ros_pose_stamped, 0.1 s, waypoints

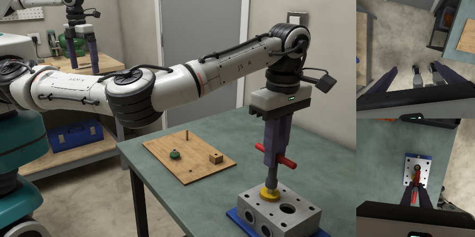R 337 -715 177, 0 0 -100, -93 36 0, 19. L 430 101 254, 0 0 -100, 0 -100 0, 128. Camera -224 -902 535, 70 58 -41, 62 -78 -3
right_pose: {position: {x: 0.3369, y: -0.7150, z: 0.1773}, orientation: {x: -0.566, y: 0.824, z: -0.002, w: 0.000}}
right_gripper: {position: 0.0191}
left_pose: {position: {x: 0.4295, y: 0.1011, z: 0.2544}, orientation: {x: 1.000, y: 0.001, z: 0.000, w: 0.000}}
left_gripper: {position: 0.1280}

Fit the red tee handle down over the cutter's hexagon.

right_pose: {position: {x: 0.3368, y: -0.7154, z: 0.1619}, orientation: {x: -0.568, y: 0.823, z: -0.001, w: 0.002}}
right_gripper: {position: 0.0000}
left_pose: {position: {x: 0.4293, y: 0.1016, z: 0.2542}, orientation: {x: 1.000, y: 0.001, z: 0.000, w: 0.000}}
